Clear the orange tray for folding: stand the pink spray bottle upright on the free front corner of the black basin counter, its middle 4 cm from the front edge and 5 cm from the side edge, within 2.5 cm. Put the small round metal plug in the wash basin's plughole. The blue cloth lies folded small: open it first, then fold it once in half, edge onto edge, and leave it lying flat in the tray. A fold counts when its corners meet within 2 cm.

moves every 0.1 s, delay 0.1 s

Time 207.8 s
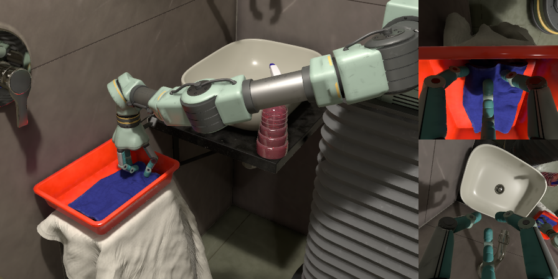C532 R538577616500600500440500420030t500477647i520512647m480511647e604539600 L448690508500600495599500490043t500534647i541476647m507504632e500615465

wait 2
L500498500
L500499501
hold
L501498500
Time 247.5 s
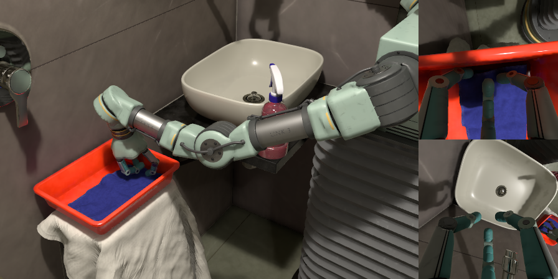C532 R538594616500600500440500420030t500477647i520512647m480512647e604556600 L451692509515598515597488480037t500525640i534481646m513507621e506643472

L499498502
L500499501
hold
L502499500
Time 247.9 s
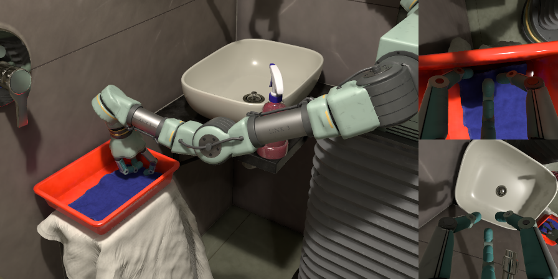C532 R538594616500600500440500420030t500477647i520512647m480512647e604556600 L450692510515598516597488480037t500525640i534481646m513507621e505641472

hold
hold
hold
hold
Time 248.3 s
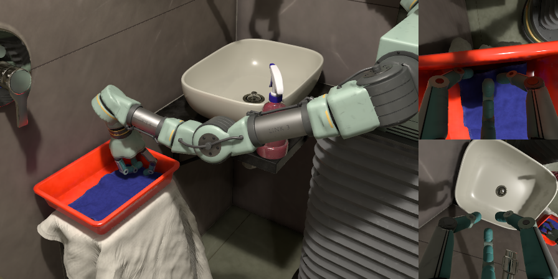C532 R538594616500600500440500420030t500477647i520512647m480512647e604556600 L449692510515598516597488480037t500525640i534481646m513507621e505641472

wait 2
Lt500519502
Lt500520502
Lt500518501
hold
